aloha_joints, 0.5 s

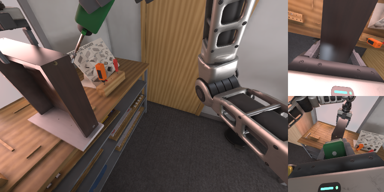R joints 76 2 -20 112 72 -98 -10, 381 51 542, 27 87 -40, 92 -12 36, 42. L joints 121 41 -108 56 -75 104 -106, 536 363 399, 3 3 -100, 88 -48 1, 87. Torso joints 477. Base. Camera 124 -8 538, 75 -8 -66, -10 -99 0
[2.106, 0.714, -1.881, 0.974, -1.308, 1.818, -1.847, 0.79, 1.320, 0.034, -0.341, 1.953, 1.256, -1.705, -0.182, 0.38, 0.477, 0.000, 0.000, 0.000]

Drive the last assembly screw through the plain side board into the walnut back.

[2.108, 0.715, -1.881, 0.977, -1.308, 1.819, -1.845, 0.60, 1.003, 0.053, -0.341, 2.256, 1.110, -1.482, -0.248, 0.29, 0.477, 0.000, 0.000, 0.000]
